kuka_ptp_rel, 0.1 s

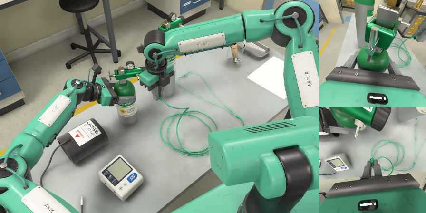R joints 127 20 -120 93 -55 76 44, 584 -65 1018, 0 0 -100, 27 -96 0, 9. L joints 95 29 -103 73 -19 47 -79, 712 -1 959, 0 -90 -43, -100 1 0, 81. Torso joints 525. Base. Camera -45 258 1744, 59 -31 -74, -48 -87 -2

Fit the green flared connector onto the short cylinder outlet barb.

R: PTP_REL {A1 0.21, A2 -1.96, A3 -0.47, A4 -3.40, A5 1.47, A6 0.81, A7 5.42}
R: GRIP(0.0)
L: GRIP(59.7)
